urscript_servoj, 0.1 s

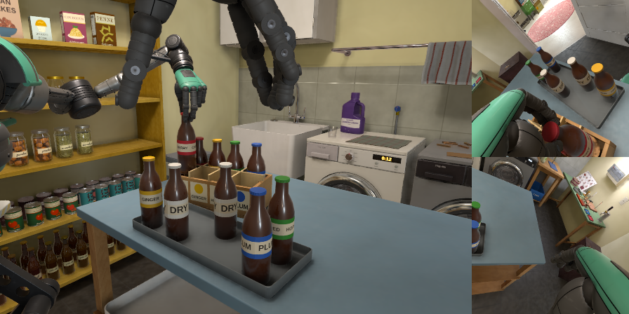R joints 122 83 -81 124 -91 90 -139, 400 -300 356, 0 0 -100, 100 0 0, 96, tips 15 -12 123, 21 106 124, 4 106 125, -13 107 122, -28 104 102. L joints 58 66 -26 90 108 -99 -53, 451 345 257, 0 0 -100, -24 97 0, 17, tips 15 -28 124, 24 -60 126, 7 -60 125, -10 -42 56, -22 -41 51. Torso joints 304. Base. Camera 359 -559 368, 25 94 -25, 97 -25 1
servoj([2.1233, 1.4542, -1.4155, 2.1712, -1.5878, 1.5787, -2.4248]) # right
rq_move(0) # right
set_thumb([0.015, -0.012, 0.123]) # right
set_index([0.021, 0.106, 0.124]) # right
set_middle([0.004, 0.106, 0.125]) # right
set_ring([-0.013, 0.107, 0.122]) # right
set_little([-0.028, 0.104, 0.102]) # right
servoj([1.0077, 1.1549, -0.4598, 1.5739, 1.8790, -1.7284, -0.9165]) # left
rq_move(209) # left
set_thumb([0.015, -0.028, 0.124]) # left
set_index([0.024, -0.060, 0.126]) # left
set_middle([0.007, -0.060, 0.125]) # left
set_ring([-0.010, -0.042, 0.056]) # left
set_little([-0.022, -0.041, 0.051]) # left
set_torso([0.304])
set_base([0.000, 0.000, 0.0000])

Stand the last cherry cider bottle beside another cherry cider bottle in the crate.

servoj([2.1235, 1.4555, -1.4153, 2.1721, -1.5876, 1.5786, -2.4251]) # right
servoj([0.8940, 1.1902, -0.4495, 1.6060, 1.8831, -1.6443, -0.9676]) # left
rq_move(250) # left
set_thumb([0.017, -0.047, 0.118]) # left
set_index([0.022, -0.048, 0.122]) # left
set_middle([0.006, -0.052, 0.121]) # left
set_ring([-0.011, -0.043, 0.056]) # left
